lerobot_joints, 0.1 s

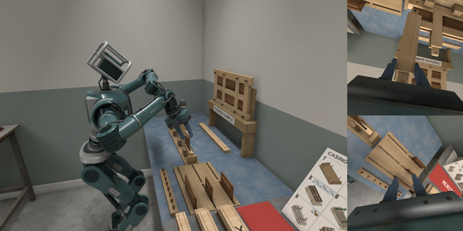R joints 129 87 -107 122 85 -91 -21, 405 -401 291, 41 -10 -91, 73 -55 40, 36. L joints 119 -16 -91 84 69 -92 -81, 441 -178 358, 78 -1 -63, 1 100 0, 45. Torso joints 331. Base. Camera 164 -1221 692, 20 92 -33, 97 -23 -3
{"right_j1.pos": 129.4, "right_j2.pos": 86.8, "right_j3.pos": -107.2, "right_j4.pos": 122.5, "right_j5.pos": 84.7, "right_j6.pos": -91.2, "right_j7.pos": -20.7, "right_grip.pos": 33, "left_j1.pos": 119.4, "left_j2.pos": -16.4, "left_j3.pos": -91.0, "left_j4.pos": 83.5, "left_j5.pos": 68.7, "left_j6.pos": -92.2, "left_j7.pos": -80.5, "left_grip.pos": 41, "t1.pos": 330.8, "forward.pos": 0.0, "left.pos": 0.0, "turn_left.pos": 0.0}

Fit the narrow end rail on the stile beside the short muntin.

{"right_j1.pos": 129.4, "right_j2.pos": 86.7, "right_j3.pos": -107.2, "right_j4.pos": 122.4, "right_j5.pos": 84.7, "right_j6.pos": -91.2, "right_j7.pos": -20.7, "right_grip.pos": 33, "left_j1.pos": 118.7, "left_j2.pos": -16.1, "left_j3.pos": -91.7, "left_j4.pos": 82.2, "left_j5.pos": 68.1, "left_j6.pos": -91.1, "left_j7.pos": -81.8, "left_grip.pos": 32, "t1.pos": 330.9, "forward.pos": 0.0, "left.pos": 0.0, "turn_left.pos": 0.0}
